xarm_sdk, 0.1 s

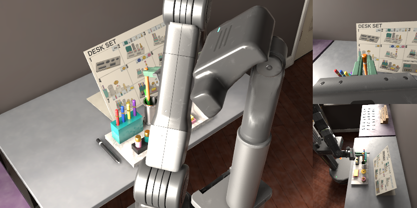R 485 -286 1067, 89 24 -39, 26 -97 -1, 11. Base. Camera -417 381 1926, 59 -45 -67, -62 -78 -2
arm.set_servo_cartesian([485.0, -286.3, 1067.1, -177.8, -67.0, 12.8])
arm.set_gripper_position(83)
base.move(0.0, 0.0, 0.0)

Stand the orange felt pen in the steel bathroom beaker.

arm.set_servo_cartesian([480.2, -285.8, 1056.4, -178.7, -67.3, 13.6])
arm.set_gripper_position(0)
base.move(0.1, -0.1, 0.0)
